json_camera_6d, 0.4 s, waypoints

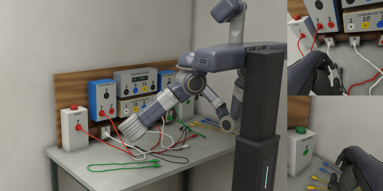R 341 15 2128, -9 74 67, 64 -47 60, 12, tips 17 28 106, 17 67 108, 6 43 74, -10 40 66, -21 39 59. L 18 161 1800, 15 79 60, 91 12 -39, 12, tips 17 -27 106, 17 -66 108, 7 -43 74, -10 -40 66, -21 -39 60. Base. Camera 769, 1 -97 -26
{"right": {"position": [0.341, 0.015, 2.128], "rotation": [-0.761, -0.485, 0.431, 0.642, -0.473, 0.603], "gripper": 0.012, "thumb": [0.017, 0.028, 0.106], "index": [0.017, 0.067, 0.108], "middle": [0.006, 0.043, 0.074], "ring": [-0.010, 0.040, 0.066], "little": [-0.021, 0.039, 0.059]}, "left": {"position": [0.018, 0.161, 1.800], "rotation": [0.375, -0.607, 0.701, 0.915, 0.119, -0.387], "gripper": 0.012, "thumb": [0.017, -0.027, 0.106], "index": [0.017, -0.066, 0.108], "middle": [0.007, -0.043, 0.074], "ring": [-0.010, -0.040, 0.066], "little": [-0.021, -0.039, 0.060]}, "base": [0.000, 0.000, 0.000]}

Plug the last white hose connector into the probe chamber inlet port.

{"right": {"position": [0.337, 0.014, 2.127], "rotation": [-0.763, -0.482, 0.431, 0.641, -0.478, 0.601], "gripper": 0.013, "thumb": [0.017, 0.028, 0.106], "index": [0.017, 0.066, 0.107], "middle": [0.006, 0.044, 0.074], "ring": [-0.010, 0.040, 0.066], "little": [-0.021, 0.039, 0.059]}, "left": {"position": [0.014, 0.163, 1.798], "rotation": [0.374, -0.609, 0.700, 0.915, 0.117, -0.387], "gripper": 0.013, "thumb": [0.017, -0.027, 0.106], "index": [0.017, -0.066, 0.108], "middle": [0.007, -0.043, 0.074], "ring": [-0.010, -0.040, 0.066], "little": [-0.021, -0.039, 0.060]}, "base": [-0.001, -0.009, -0.022]}
